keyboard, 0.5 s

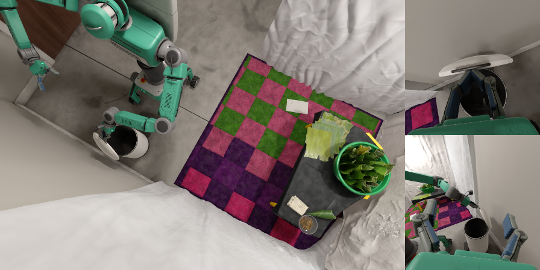R -879 1128 493, 64 9 -77, -75 32 -58, 116. L -659 1366 213, -48 69 -54, -74 0 67, 0. Base. Camera 1610, -1 99 17, 100 1 0

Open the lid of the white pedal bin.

L> a50 r13 s56 k1 j1
